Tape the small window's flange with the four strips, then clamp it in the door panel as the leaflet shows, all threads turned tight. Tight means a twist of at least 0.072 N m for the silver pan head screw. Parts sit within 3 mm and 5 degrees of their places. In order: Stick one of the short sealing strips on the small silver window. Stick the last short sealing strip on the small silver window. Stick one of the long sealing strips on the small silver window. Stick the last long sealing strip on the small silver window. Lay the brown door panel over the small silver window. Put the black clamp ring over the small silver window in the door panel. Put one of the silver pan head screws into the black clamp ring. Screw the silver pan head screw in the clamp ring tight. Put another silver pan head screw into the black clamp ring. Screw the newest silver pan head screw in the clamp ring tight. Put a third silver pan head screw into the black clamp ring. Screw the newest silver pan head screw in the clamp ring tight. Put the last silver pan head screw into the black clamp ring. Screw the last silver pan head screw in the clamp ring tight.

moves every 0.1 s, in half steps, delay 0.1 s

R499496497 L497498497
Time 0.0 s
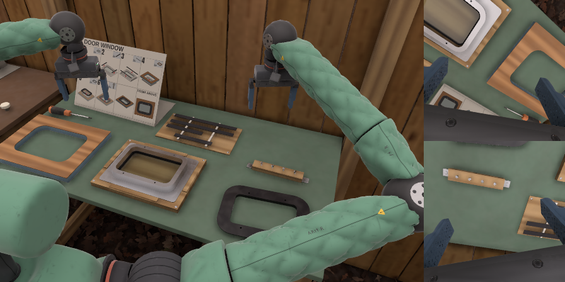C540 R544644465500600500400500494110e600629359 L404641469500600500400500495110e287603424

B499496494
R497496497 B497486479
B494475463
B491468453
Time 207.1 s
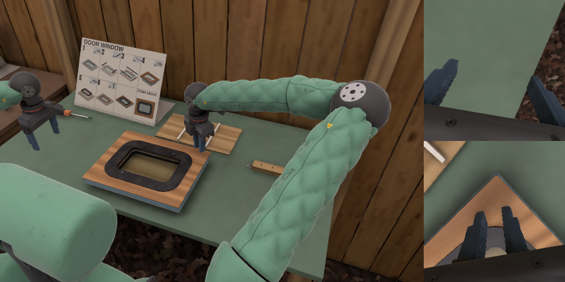C540 R492697476500600500566500425020e581601394 L356689477500600500465500406088e259648398

R610498477498450499500
R606496478501450498500
R606498478501452498500
R605498480500452500500e553542444
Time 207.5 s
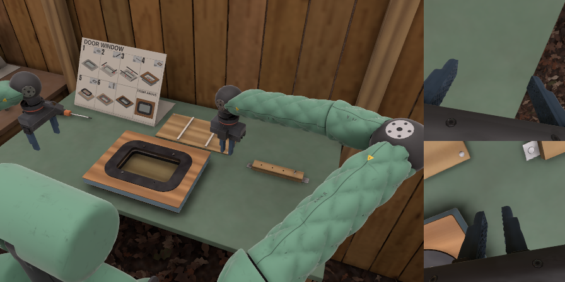C540 R515697471500600501589500455020e600614380 L356689477500600500465500406088e259648397

R610498479500450500500e547538441
R610498479500450500500e543538442
R610500479499452497500e539540445
R610498479501452498500e537542446
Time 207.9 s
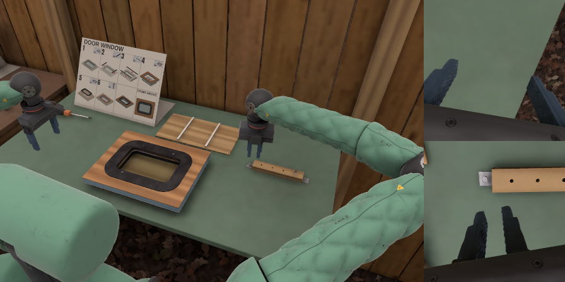C540 R539697467500600500600500490020e612623365 L356689477500600500465500406088e259648398

R605498480500452500500
R603500479500452500500e532558452
R592506481500456500500e526556463
R568524486501468498500
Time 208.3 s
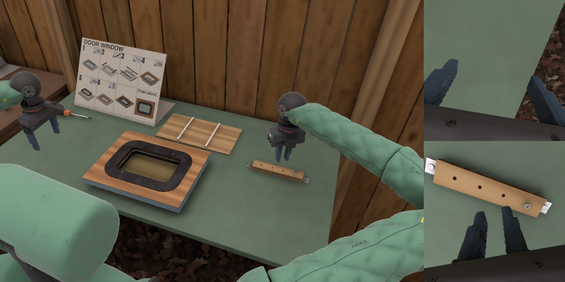C540 R562697463500600501596500526020e621634350 L356689476500600500465500406088e259648398

R540536492501482498500
R519534495499490497500
R505520498
R499510497500500500500
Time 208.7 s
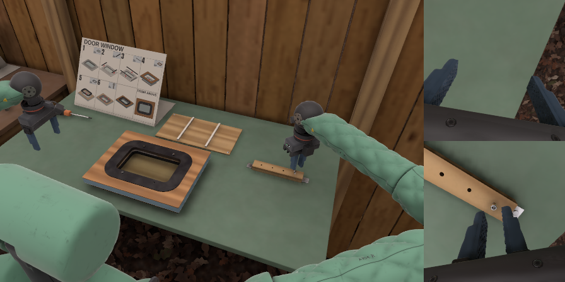C540 R573704461500600500590500543020e624641345 L357689477500600500465500406088e259648398

hold
hold
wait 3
R498496499
R496496500
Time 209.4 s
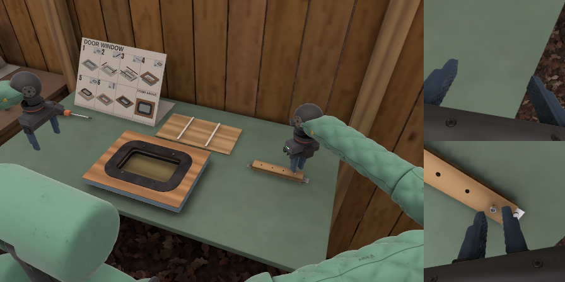C540 R573706461500600500590500543020e624641345 L356689477500600500465500406088e259648398

hold
hold
hold
R499508497
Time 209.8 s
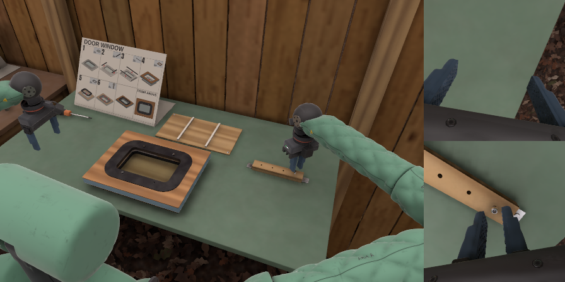C540 R572706461500600500590500543020e624641345 L356689477500600500465500406088e259648398

R499518497
R499518497
R501512498
R501506498
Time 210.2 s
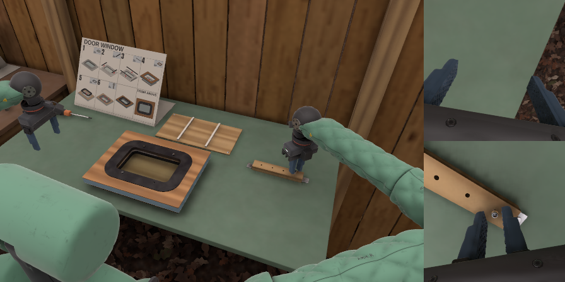C540 R572709461500600500590500543020e624642346 L356689477500600500465500406088e259648398

R499500497
hold
R499496497500500500480
hold
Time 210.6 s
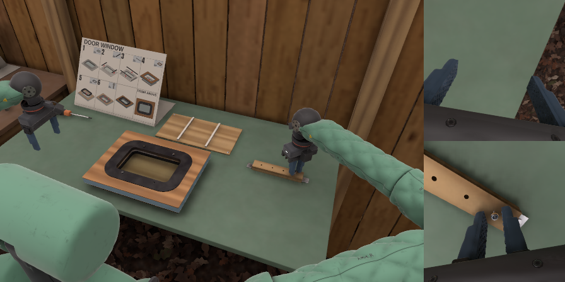C540 R572710461500600500590500543020e624642346 L356689477500600500465500406088e259648398

hold
hold
hold
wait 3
R499478497
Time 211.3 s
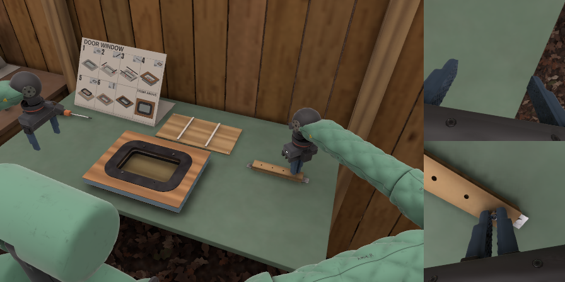C540 R572710461500600500590500543008e624642346 L356689477500600500465500406088e259648398

R496456499500498500500e494482509
R478434496500482500500e490470513
R454424490500462500500
R426444486500436500500
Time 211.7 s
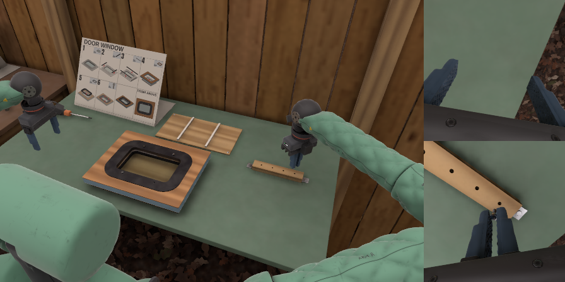C540 R569700461500600500586500551008e623639345 L357689477500600500465500406088e259648398

R402472482500414500500e483478543
R393492481500406500500e480480550
R391498482500404500500e478482556
R390498480500404500500e474480559
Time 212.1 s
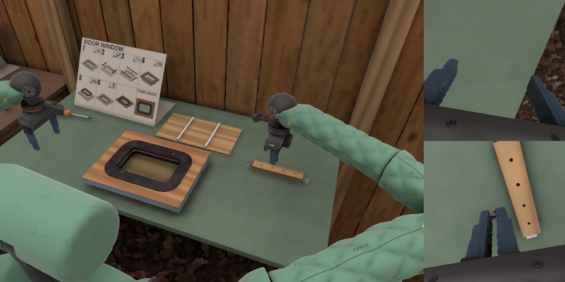C540 R548695457501600500537499593008e620635351 L356689477500600500465500406088e259648398

R392498478500404500500e471480562
R390498480499402502500e470482565
R392498480499404502500e465484570
R390498480499402502500e462486573
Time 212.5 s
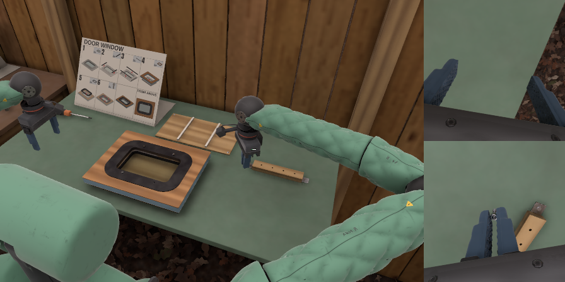C540 R524695453500600500466500594008e615630363 L356689477500600500465500406088e259648398

R392498480500402500500e456486577
R392498480500402500500e451488579
R392496480500402500500e448488581
R390498478499402502500e443492583
